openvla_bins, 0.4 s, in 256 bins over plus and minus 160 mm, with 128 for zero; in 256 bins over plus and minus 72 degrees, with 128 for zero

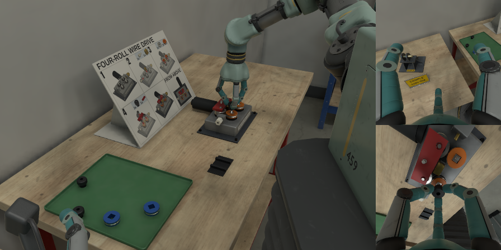R 150 -76 1136, 0 85 52, 89 24 -38, 21, tips 0 -18 146, 16 9 145, -16 9 146. L -175 166 343, -67 11 74, 46 -72 52, 142, tips 0 82 147, 71 -41 147, -71 -41 147. Base. Camera 624, 0 -86 -51

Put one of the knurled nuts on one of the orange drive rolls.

128 134 132 128 128 128 11 128 128 128 128 128 128 128 128 128 128 128 128 128 128 128 255 128 128 128 128 128 128 128 128 128 128 128 128
